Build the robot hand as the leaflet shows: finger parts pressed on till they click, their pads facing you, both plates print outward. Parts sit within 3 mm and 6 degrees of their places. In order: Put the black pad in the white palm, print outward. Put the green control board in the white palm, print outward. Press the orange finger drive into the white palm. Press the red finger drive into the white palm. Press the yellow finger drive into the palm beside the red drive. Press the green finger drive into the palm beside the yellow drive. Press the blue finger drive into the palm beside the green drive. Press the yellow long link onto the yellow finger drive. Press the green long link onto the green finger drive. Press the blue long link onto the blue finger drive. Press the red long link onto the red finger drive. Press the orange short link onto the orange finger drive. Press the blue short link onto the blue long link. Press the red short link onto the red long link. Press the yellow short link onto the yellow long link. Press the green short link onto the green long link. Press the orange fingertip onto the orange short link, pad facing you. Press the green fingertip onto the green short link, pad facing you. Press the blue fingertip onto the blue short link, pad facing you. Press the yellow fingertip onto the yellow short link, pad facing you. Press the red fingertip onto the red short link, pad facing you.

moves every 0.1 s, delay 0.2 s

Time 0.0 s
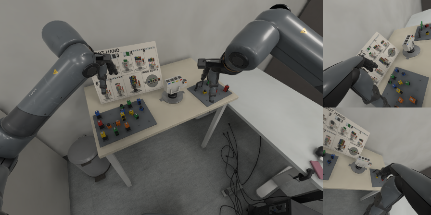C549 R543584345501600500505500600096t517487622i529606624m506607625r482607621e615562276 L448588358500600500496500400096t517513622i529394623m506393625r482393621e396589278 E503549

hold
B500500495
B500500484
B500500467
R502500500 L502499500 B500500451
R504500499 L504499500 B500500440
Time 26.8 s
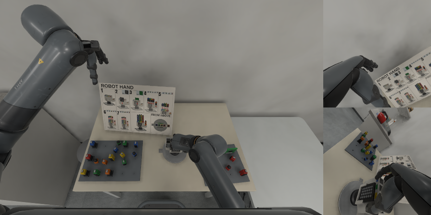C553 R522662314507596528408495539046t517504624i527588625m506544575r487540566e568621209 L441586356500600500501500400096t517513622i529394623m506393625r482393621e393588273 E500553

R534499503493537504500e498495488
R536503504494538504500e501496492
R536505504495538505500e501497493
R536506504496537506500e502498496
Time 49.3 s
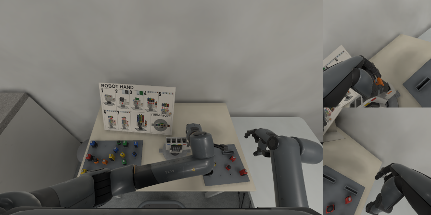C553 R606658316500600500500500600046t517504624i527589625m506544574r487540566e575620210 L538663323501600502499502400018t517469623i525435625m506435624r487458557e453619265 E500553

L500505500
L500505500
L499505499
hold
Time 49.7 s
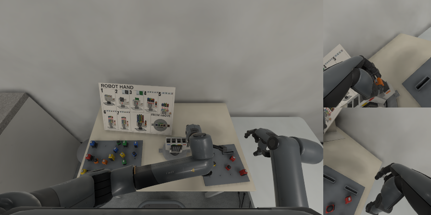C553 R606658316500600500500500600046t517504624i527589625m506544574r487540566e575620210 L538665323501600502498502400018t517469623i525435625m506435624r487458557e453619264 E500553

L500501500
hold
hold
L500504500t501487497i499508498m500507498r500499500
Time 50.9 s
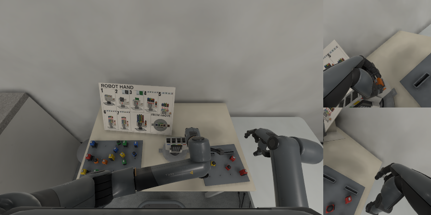C553 R607658316500600500500500600046t517504624i527589625m506544574r487540566e575620210 L539672323501600502498502400016t516468623i525436624m506436624r486457557e454620264 E500553

L499512500
L499512500
Lt504473489i499513496
L499508501
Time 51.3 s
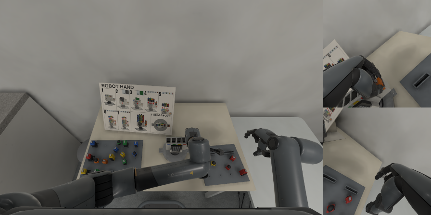C553 R607658316500600501500499600046t517504624i527589625m506544574r487540566e575620210 L539672324502600503498503400016t516468623i525436624m506436624r486457557e454620264 E500553

L499503501
L499500501
L499497500
L499496500
hold
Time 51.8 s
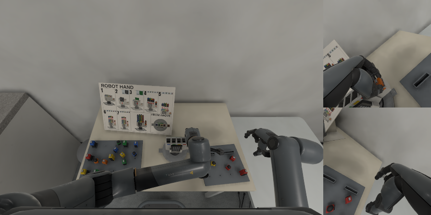C553 R606658316500600500500500600046t517504624i527589625m506544574r487540566e574620209 L538671323501600502498502400016t516468623i525436624m506436624r486457557e453620263 E500553

hold
L500498500t501486496i499507498m500506498
Lt499500500i500501500m500501500
Lt500501500i500499500m500499500
L500499500t500501500i500498500m500498500
Lt500501500i500498500m500498500
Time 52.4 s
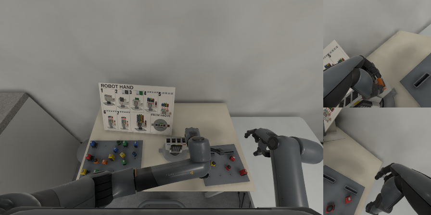C553 R606658316500600500500500600046t517504624i527589625m506544574r487540566e575620209 L538671323501600502498502400020t516471624i525435625m506435625r486457557e454620263 E500553

L499496500t500502500i500497500m500497500e498499504
L498483500t501507500i500495500m500495500r500501504e497498504
L494471499r500501505e494500502
L476473497r500501505e479503497
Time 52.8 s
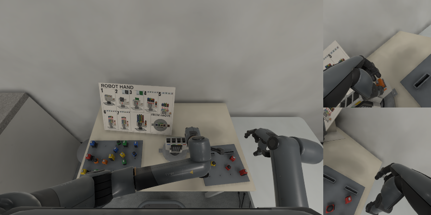C553 R606658316500600500500500600046t517504624i527589625m506544574r487540566e575620210 L538668323501600502498502400026t516474624i525431624m506431625r486457557e453620264 E500553

L455481496500499501500t500501500r500501505e462505491
L443491495r500501505e452504485
L439499495499498500500r500501504e448501482
L438504495e447496479
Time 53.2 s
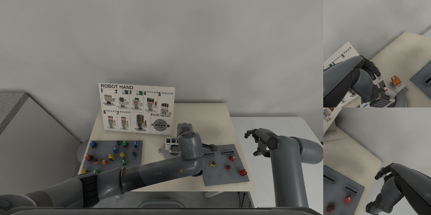C553 R606658316500600500500500600046t517504624i527589625m506544574r487540566e574620210 L522659321501600502499502400033t517478624i526429624m506429625r487459564e438621260 E500553

L439507495e447492476
L439509494500499501500e449487475
L439509494500498501500e451483475
L439509494e453478474
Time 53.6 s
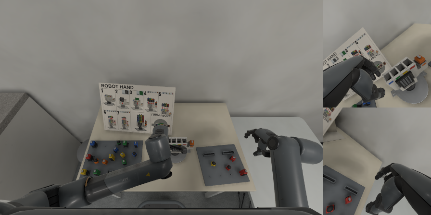C553 R606658316500600500500500600046t517504624i527589625m506544574r487540566e575620210 L495661319501600502501502400033t517478624i526429624m506429625r487460566e415618250 E500553

L439509495499499500500e456474474
L439509495e459470475
L439509495500499500500e462466476
L440509495500498501500e466463477
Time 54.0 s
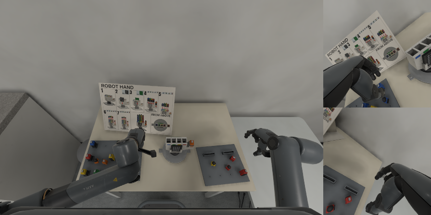C553 R607658316500600500500500600046t517504624i527589625m506544574r487540566e575620210 L469665316501600501502501400033t517478624i526429624m506429625r487460566e396606239 E500553

L440509494e471462480
L439509494500499500500e475461481
L439509495500499500500e479461483
L439509495500498500500e484464486
